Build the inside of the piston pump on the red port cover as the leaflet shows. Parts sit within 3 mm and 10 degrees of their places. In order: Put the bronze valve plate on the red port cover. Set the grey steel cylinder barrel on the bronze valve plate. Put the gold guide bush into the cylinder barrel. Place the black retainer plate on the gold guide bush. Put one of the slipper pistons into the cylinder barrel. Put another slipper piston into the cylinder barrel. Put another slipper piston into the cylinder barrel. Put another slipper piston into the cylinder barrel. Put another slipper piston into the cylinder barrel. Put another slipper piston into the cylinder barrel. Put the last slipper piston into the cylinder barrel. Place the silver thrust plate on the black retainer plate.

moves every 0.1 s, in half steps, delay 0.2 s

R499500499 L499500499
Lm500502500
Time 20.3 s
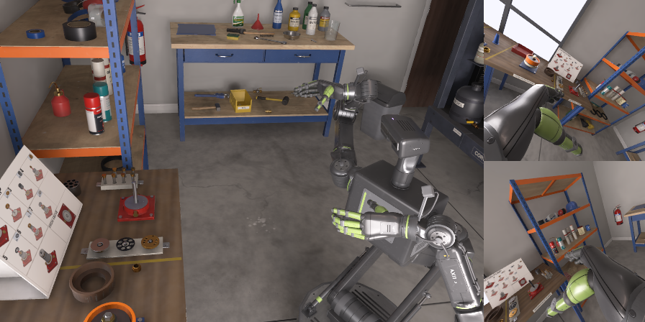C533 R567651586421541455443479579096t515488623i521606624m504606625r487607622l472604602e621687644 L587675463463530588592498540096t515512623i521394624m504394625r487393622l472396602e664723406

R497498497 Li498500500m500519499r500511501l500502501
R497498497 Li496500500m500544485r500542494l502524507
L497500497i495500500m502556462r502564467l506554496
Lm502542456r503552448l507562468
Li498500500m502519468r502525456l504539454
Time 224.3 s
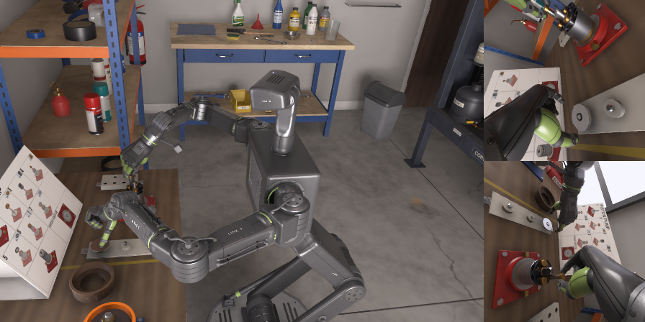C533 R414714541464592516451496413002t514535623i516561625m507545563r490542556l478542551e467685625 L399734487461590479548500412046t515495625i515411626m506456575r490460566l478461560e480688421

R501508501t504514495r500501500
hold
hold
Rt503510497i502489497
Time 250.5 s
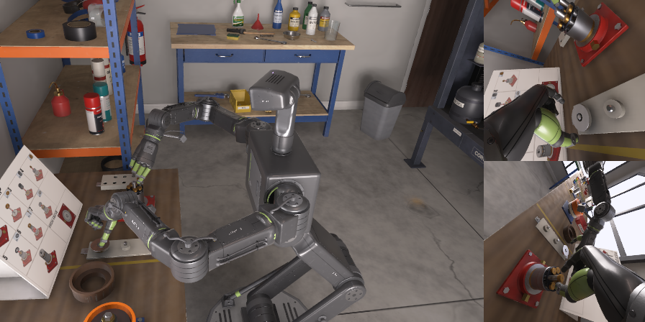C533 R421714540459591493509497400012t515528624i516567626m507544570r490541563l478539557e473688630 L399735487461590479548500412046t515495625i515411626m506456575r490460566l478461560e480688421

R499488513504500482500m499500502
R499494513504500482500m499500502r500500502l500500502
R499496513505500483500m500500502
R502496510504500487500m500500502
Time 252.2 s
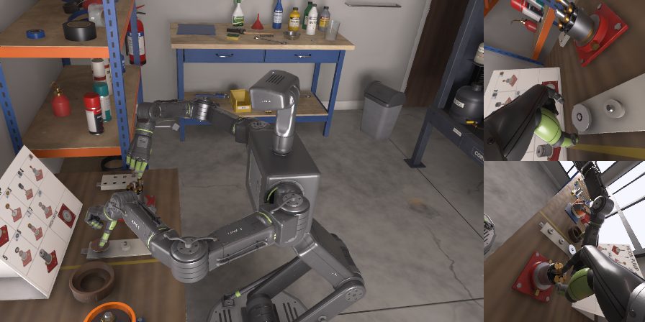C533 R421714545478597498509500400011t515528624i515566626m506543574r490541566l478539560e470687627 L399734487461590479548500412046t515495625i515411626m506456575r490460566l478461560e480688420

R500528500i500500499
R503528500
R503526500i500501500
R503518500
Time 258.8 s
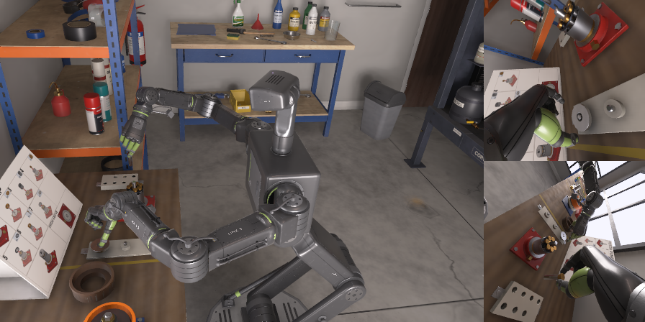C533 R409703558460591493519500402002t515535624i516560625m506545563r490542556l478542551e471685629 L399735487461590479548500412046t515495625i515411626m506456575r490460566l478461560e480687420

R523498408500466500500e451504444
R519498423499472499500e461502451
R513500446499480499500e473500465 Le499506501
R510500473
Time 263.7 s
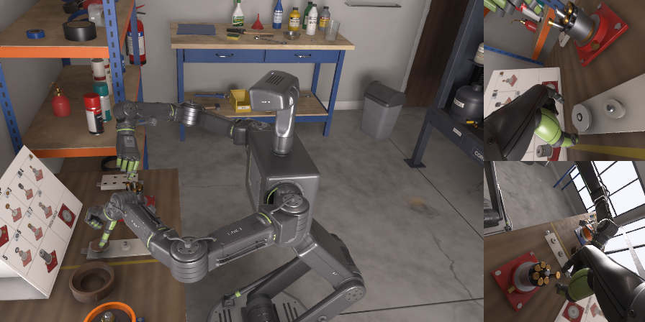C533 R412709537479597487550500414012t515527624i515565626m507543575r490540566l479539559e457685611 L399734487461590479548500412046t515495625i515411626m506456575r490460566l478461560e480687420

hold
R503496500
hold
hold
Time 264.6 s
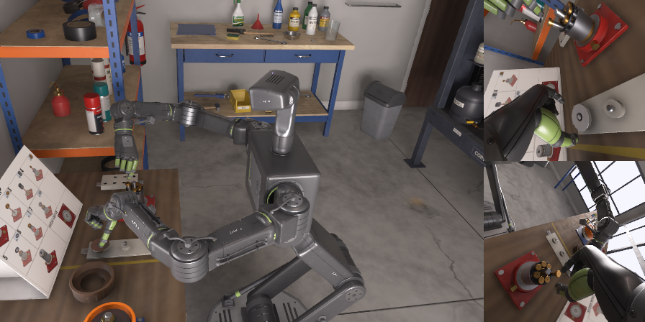C533 R411710537481597489550500413012t515527624i515565626m507543575r490540566l479539559e457685610 L399734487461590479548500412046t515495625i515411626m506456575r490460566l478461560e480687420

R508504500
R513500501i500501500
R513504501
R510506501
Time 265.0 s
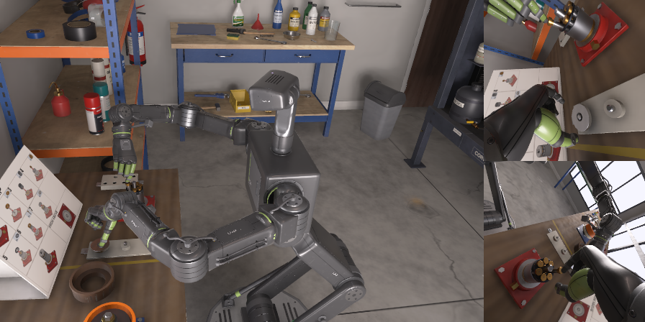C533 R410713537480597489550500413011t515527624i515565625m507543575r490540566l479539559e457686611 L399735487461590479548500412046t515495625i515411626m506456575r490460566l478461560e480687420

R506510500
R501514499i500502500
R501512499
hold
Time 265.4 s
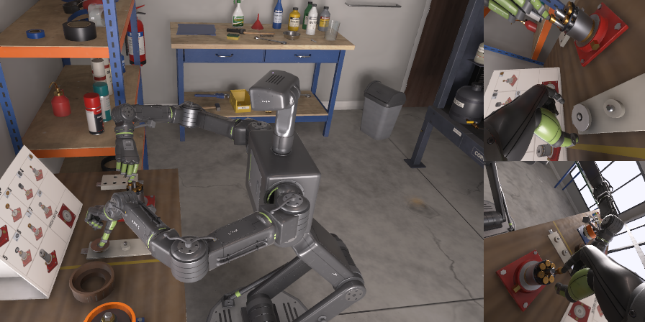C533 R412714537480597489550500413011t515527624i515565625m507543575r490540566l479539559e458687611 L399734487461590479548500412046t515495625i515411626m506456575r490460566l478461560e480687420

Ri500502501
hold
hold
hold
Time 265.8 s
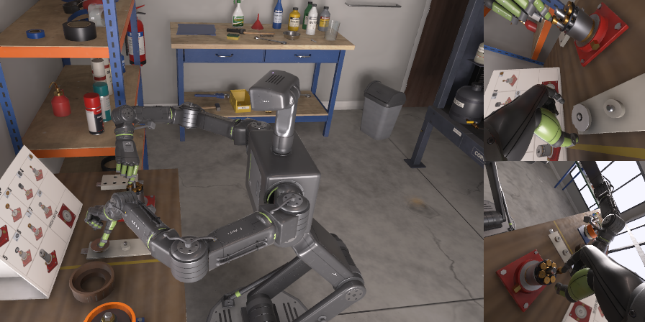C533 R412714537480597489550500413012t515527624i515566625m507543575r490540566l479539559e458687612 L399735487461590479548500412046t515495625i515411626m506456575r490460566l478461560e480687421

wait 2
R500514500i499502501
R500522500
R503526500
R503526500i500502500
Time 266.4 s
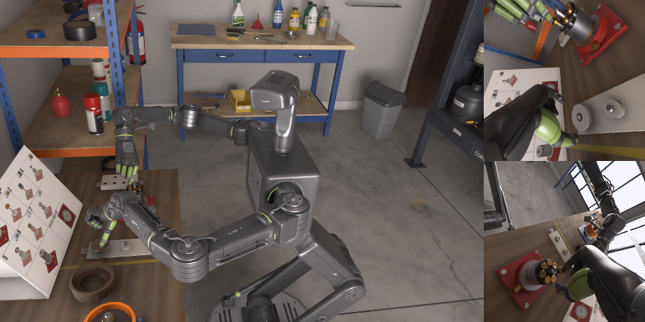C533 R412716537480597489549500413012t515527624i515566626m507543575r490540566l479539559e458688612 L399734487461590479548500412046t515495625i515411626m506456575r490460566l478461560e480687420

R500526500
R500526500
R501526501
Ri499505501
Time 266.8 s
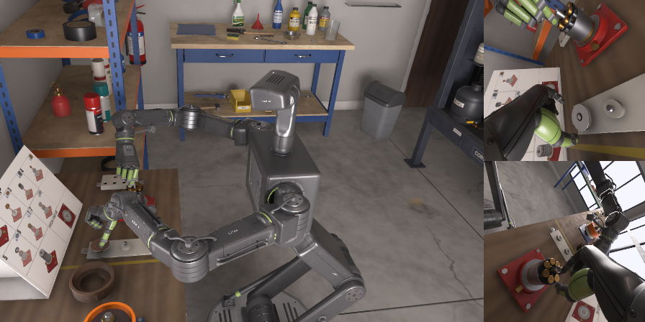C533 R412718537480597487549499413011t515527624i515564625m507543575r490540566l479539559e458690612 L399734487461590479548500412046t515495625i515411626m506456575r490460566l478461560e480687421

hold
hold
Ri499505502
R503512500i500505502
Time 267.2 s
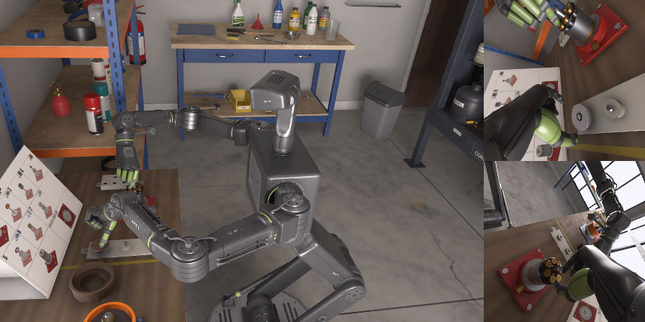C533 R411720537481597488550499413012t515527624i515565625m507543575r490540566l479539559e458690612 L399735487461590479548500412046t515495625i515411626m506456575r490460566l478461560e480687421

R503500500
R503488500
R501480499
R501478499i500499499
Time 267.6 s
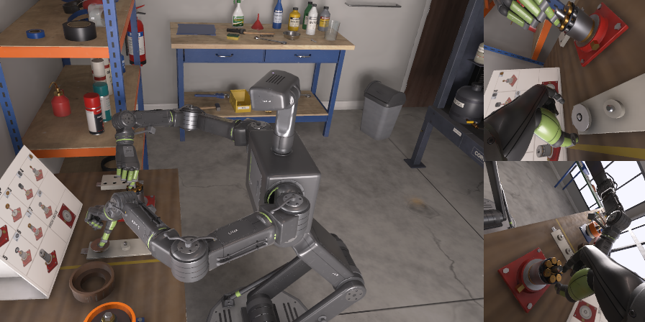C533 R411719537481598489550500413014t515527624i515569626m507543575r490540566l479539559e458690612 L399735487461590479548500412046t515495625i515411626m506456575r490460566l478461560e480687421

R504484499i500497499
R504490499i500497499
hold
hold
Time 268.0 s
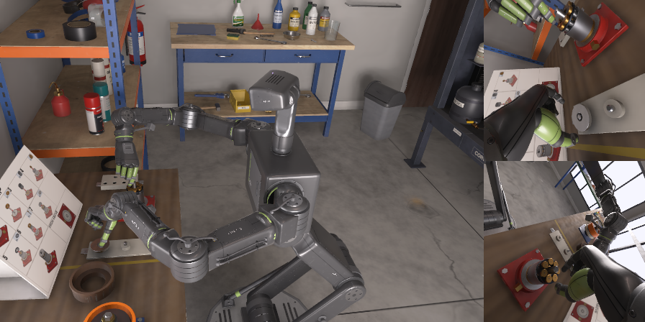C533 R412716537481597489550500413013t515527624i515567626m507543575r490540566l479539559e458688611 L399734487461590479548500412046t515495625i515411626m506456575r490460566l478461560e480687420

hold
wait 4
R506486500499506504500t500488500i500512500
R510476498497514509500t500476500i500524500
R514480500496520516500e520488534
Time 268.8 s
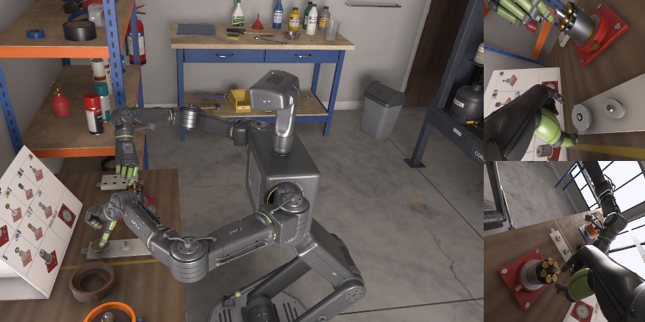C533 R411716537480597489549500413013t515527624i515567625m507543575r490540566l479539559e458688612 L399735487461590479548500412046t515495625i515411626m506456575r490460566l478461560e480687420

R517488500495526520500
R517494500493528521500
R518496498493528521500
R517496497495528520500
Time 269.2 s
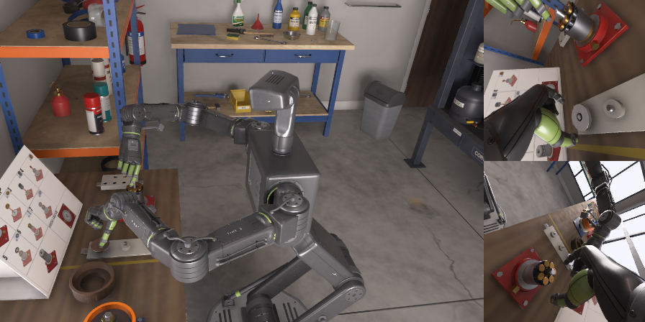C533 R414712537467594490533502406047t515504624i515590626m507543575r490540566l479539559e464687621 L399734487461590479548500412046t515495625i515411626m506456575r490460566l478461560e480687420

R517494497495526517500
R514494497495520514500
R510496498496514510500
hold
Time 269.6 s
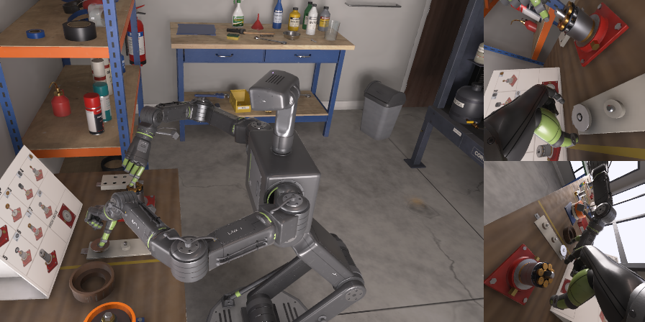C533 R417712537452588494513501401048t515503624i515590625m507543575r490540566l479539559e469687627 L399734487461590479548500412046t515495625i515411626m506456575r490460566l478461560e480687420

R504498499500502503500
hold
hold
hold
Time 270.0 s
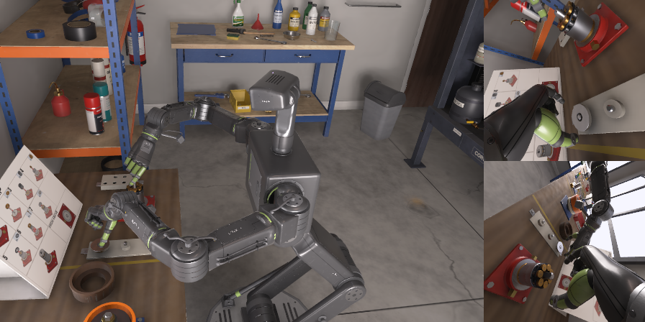C533 R417711537449586496509500400048t515503624i515590625m507543575r490540566l479539559e470687628 L399735487461590479548500412046t515495625i515411626m506456575r490460566l478461560e480687421

hold
hold
R504518499
R504540499500498500500
R504546499
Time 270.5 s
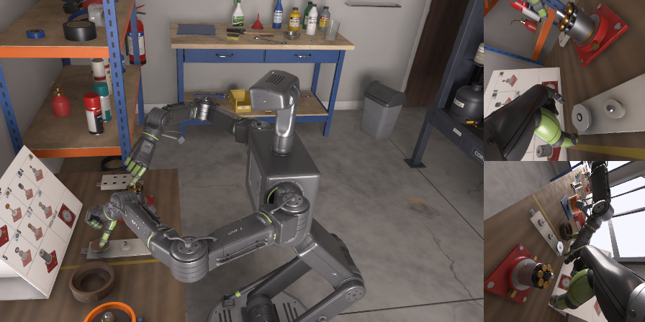C533 R417713537449586496509500400048t515503624i515590625m507543575r490540566l479539559e471687628 L399735487461590479548500412046t515495625i515411626m506456575r490460566l478461560e480687421

R504540499
R504530499
R504520499
R503510497
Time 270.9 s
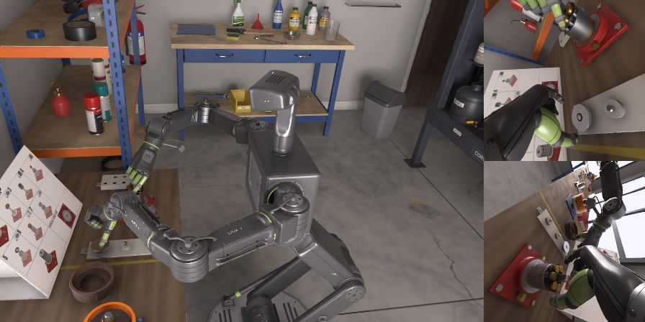C533 R418722537449586495509500400048t515503624i515590625m507543575r490540566l479539559e472691629 L399735487461590479548500412046t515495625i515411626m506456575r490460566l478461560e480687420

R501504499
R501500499
hold
Rt500506500i500494500
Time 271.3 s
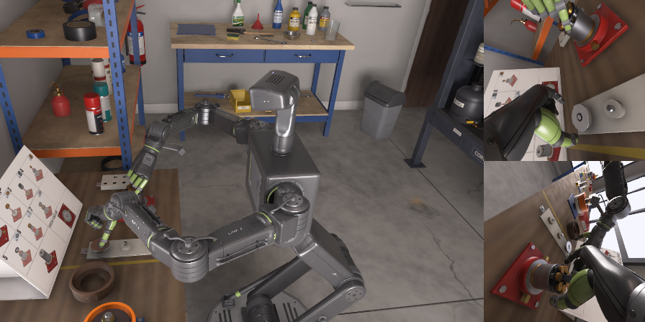C533 R418724537449586495509500400048t515503624i515590625m507543575r490540566l479539559e472692629 L399735487461590479548500412046t515495625i515411626m506456575r490460566l478461560e480687420

Rt500512500i500488500
Rt500512500
Rt500503500i500498500m500500499
Rt500505500i500496500m500500498r500500498l500501499
Rt501510499i501491499m500500497r500500497l501500497
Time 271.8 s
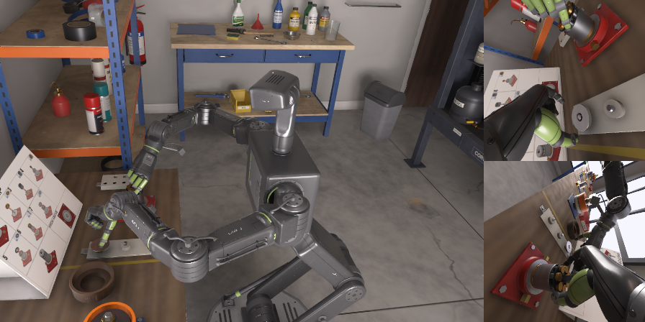C533 R418724537449586495509500400037t515510625i515583626m507543574r490540566l478539559e472692629 L399735487461590479548500412046t515495625i515411626m506456575r490460566l478461560e480687420

Ri501490499m500500497l501501497
Rt500512499i501488499m500500497r500500497
Rt500513499m500500497r500500497l501500498
Rm500500497l500500498
Rm500500497r500500497l500500498
Rm500500497l500500498
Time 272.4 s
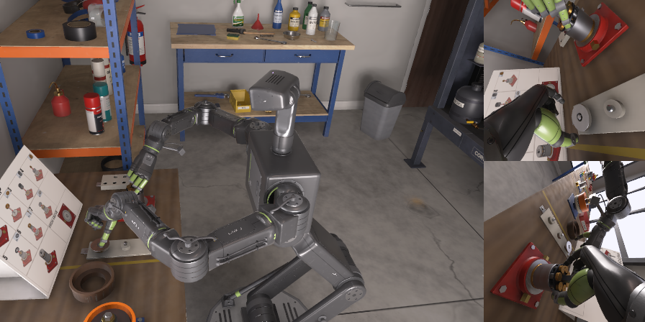C533 R418724537449586495509500400036t515512624i515581625m507544568r491540560l479540554e472692629 L399735487461590479548500412046t515495625i515411626m506456575r490460566l478461560e480687421

R501498499500498500500m500500497r500501497l500501498
R503498500500494500500
R504498499500492500500m500500497l500501498
R501498499501492501500i501488499m500501498r499501499
R501498499500492500500
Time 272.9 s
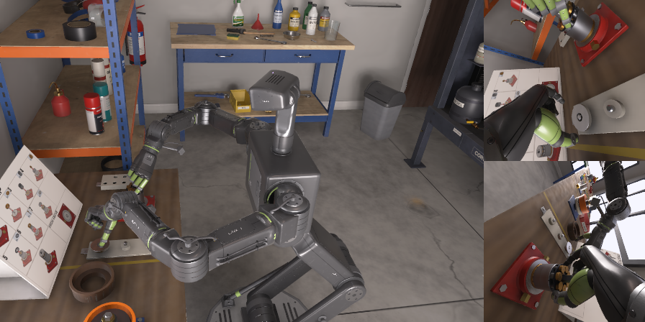C533 R418724537449586493513500401036t515512624i515581625m507544565r491541558l479541552e472692629 L399735487461590479548500412046t515495625i515411626m506456575r490460566l478461560e480687421

R503498497500492500500
R504498499500494500500m500501499r500501499l500501499
R503498500500494500500
R501498499500492500500
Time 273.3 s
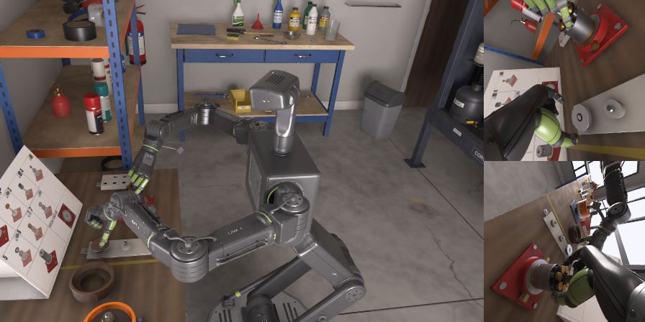C533 R418724537450586491518500402036t516511624i515581625m507545563r490542557l478541551e472692629 L399735487461590479548500412046t515495625i515411626m506456575r490460566l478461560e480687421

R501498499500492500500
R503498497500492500500
R503498497500492500500
R503498497500494500500e497496497
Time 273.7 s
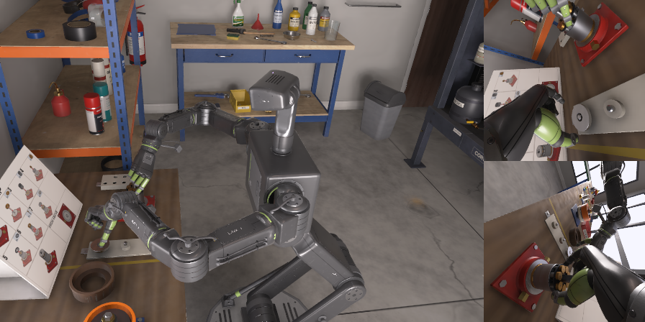C533 R418724537450586488524500403036t516511624i515581625m507545563r490542556l478542551e472693629 L399735487461590479548500412046t515495625i515411626m506456575r490460566l478461560e480687421

R503498497500494500500e497496497
Re497498497
R501498499501498501500
hold
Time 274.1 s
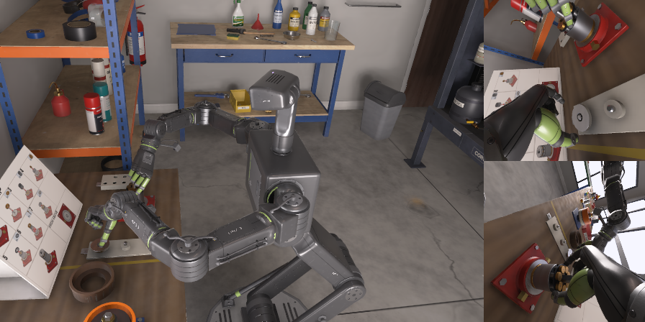C533 R418724537451586486528500404037t516511624i515581625m507545563r490542556l478542551e472692629 L399735487461590479548500412046t515495625i515411626m506456575r490460566l478461560e480687420

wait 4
Rt499513499r500501500
hold
hold
Rt499506500i500494500 L504516499
Rt501500500i500499500r500499500 L504534499501500501500
Rt500498500i500502500 L503538497
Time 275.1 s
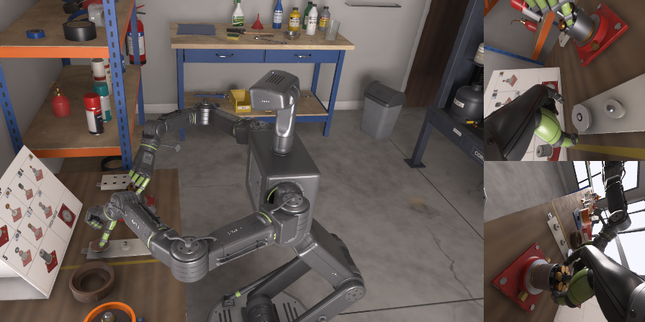C533 R418724537450586486528500404037t515511624i515581625m507545563r490543556l478542551e472692629 L399735487461590479548500412046t515495625i515411626m506456575r490460566l478461560e480688420

Rt500496500i500504500 L503530497
Rt499493500i500508500m500499503r500499502l500499501 L501520499
R504498499m500499506l501498505 L503512500
Rt500497500i500504500r500499506l500499504 L503506500
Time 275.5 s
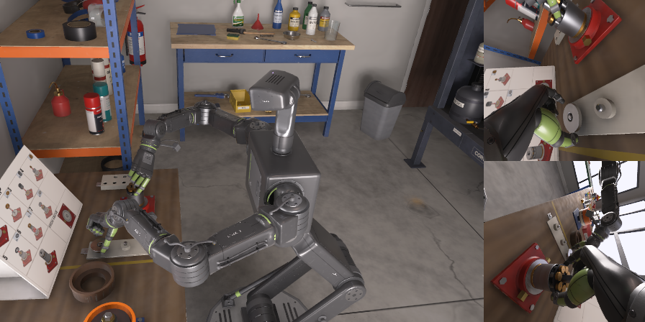C533 R417724537450586486528500404041t516508625i515584626m507545563r490542556l478542551e472692629 L399743487461590479548501412046t515495625i515411626m506456575r490460566l478461560e480692420

Rm500500506r500499504l501498504 L504502499
Rt500501500m500500506l500499504
Rm500499505r500500502l501499504
Rl500500503 L501498499t500496500i500504500
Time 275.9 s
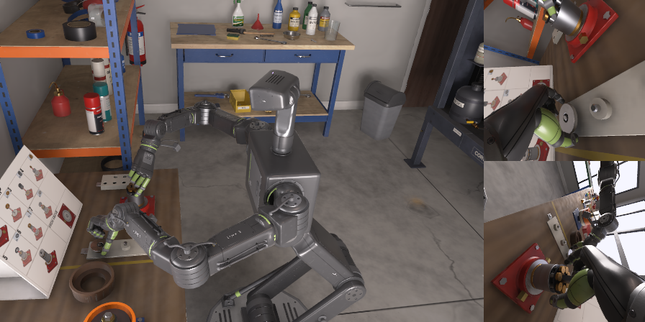C533 R418724537450586486528500404048t515504625i515590626m507544570r490540561l479539555e472692629 L399744487461590479548501412046t515495625i515411626m506456575r490460566l478461560e480693420

Rr500500502 Lt500490500i500510500
Rr500500502l500500501 Lt500490500i500510500
Lt500499500i500500499
Rr500500502 Lt500497500i500502500m500500498r500500498l501500499
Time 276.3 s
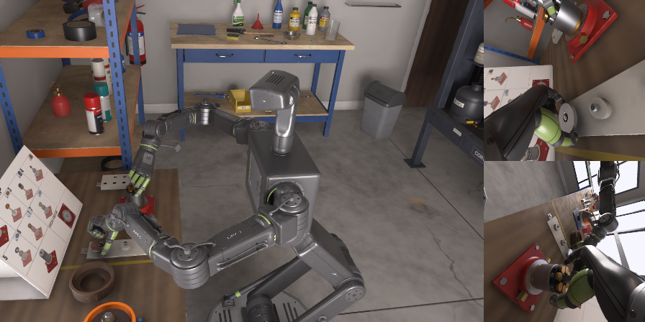C533 R418724537450586486528500404047t515504625i515590626m507543574r490540564l478539559e472692629 L399744487461590479548501412038t515490625i515418626m506456575r490460566l478461560e480693420

Lt500492499i500508499m500500497r500500497l501500497
Lt501485498i501515499m500500497
Lm500500497r500500497l501500497
Lt501485498i502516498m500500497r500500497l501500497
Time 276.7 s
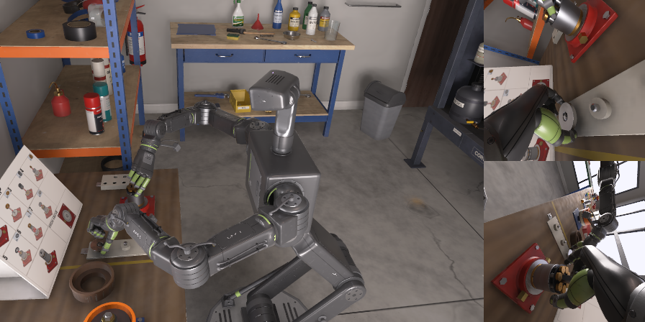C533 R418724537450586486528500404047t515504625i515590626m507543574r490540566l479539559e472692629 L399745487461590479548501412035t515488624i515419625m506456572r490460564l479461557e480693420

Lm500500497
Lt500485498m500500497r500500497l500500498
R501492499 L503494500i501515498m500500497r500500497l500500498
R501470499 L503482500
R504444501 L503466500m500500497r500499497l500499498
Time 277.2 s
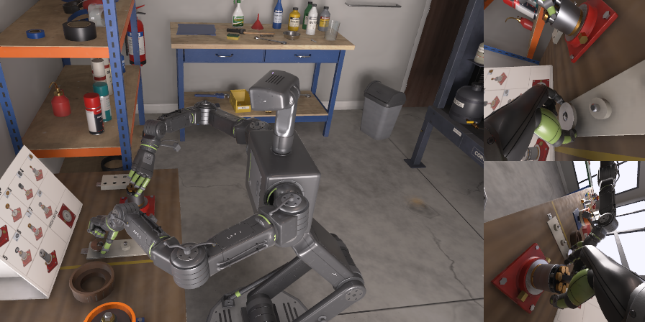C533 R418724537450586486528500404047t515504625i515590626m507543574r490540566l479539559e472692629 L399744487461590479548501412034t515487624i516419625m506456568r490460560l479461554e480693420

R514436522 L506446506501500501500
R523442548 L509432517
R534466574 L518428542500502500500m500499498r499499499l500499499
R539492591 L525430566500504500500
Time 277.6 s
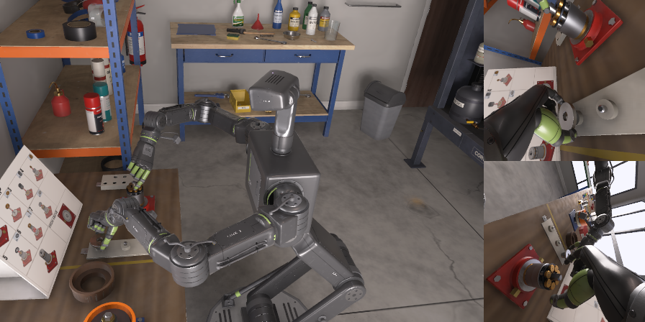C533 R419713541450586486528501404047t515504625i515590626m507543574r490540566l479539559e475688632 L400736488461590480548502412034t515487624i516419625m506456565r490459557l479460552e480688420

R541510596 L527432576499504499500
R538518587 L528432577499504499500r500498499l500499499e477456547
R532522565 L529438576500504500500e479458547
R522518541 L531446577500504500500e480466553
